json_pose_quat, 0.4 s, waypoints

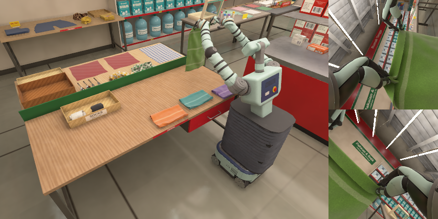R 775 -121 1251, 74 0 -67, 67 0 74, 1, tips 13 32 105, 19 44 106, 7 46 107. L 776 74 1253, 74 0 -67, -51 64 -57, 0, tips 13 -32 104, 18 -42 105, 5 -42 105. Base. Camera -550 1367 1814, 62 -45 -64, -58 -81 0
{"right": {"position": [0.775, -0.121, 1.251], "rotation": [0.287, 0.646, 0.647, 0.287], "gripper": 0.001, "thumb": [0.013, 0.032, 0.105], "index": [0.019, 0.044, 0.106], "middle": [0.007, 0.046, 0.107]}, "left": {"position": [0.776, 0.074, 1.253], "rotation": [0.368, -0.385, 0.828, -0.173], "gripper": 0.000, "thumb": [0.013, -0.032, 0.104], "index": [0.018, -0.042, 0.105], "middle": [0.005, -0.042, 0.105]}, "base": [0.000, 0.000, 0.000]}

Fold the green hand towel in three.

{"right": {"position": [0.809, -0.122, 1.237], "rotation": [0.328, 0.627, 0.625, 0.330], "gripper": 0.000, "thumb": [0.017, 0.065, 0.087], "index": [0.015, 0.021, 0.094], "middle": [0.004, 0.031, 0.099]}, "left": {"position": [0.810, 0.075, 1.242], "rotation": [0.422, -0.375, 0.802, -0.194], "thumb": [0.018, -0.065, 0.086], "index": [0.015, -0.019, 0.092], "middle": [0.005, -0.032, 0.099]}}
